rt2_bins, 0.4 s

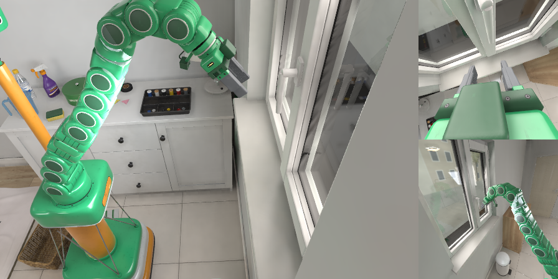R 778 -139 1470, 63 -13 -76, -19 -98 1, 56. Camera 707 -768 1906, -3 71 -71, 100 -2 -6

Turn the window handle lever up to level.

0 161 115 113 126 111 130 103
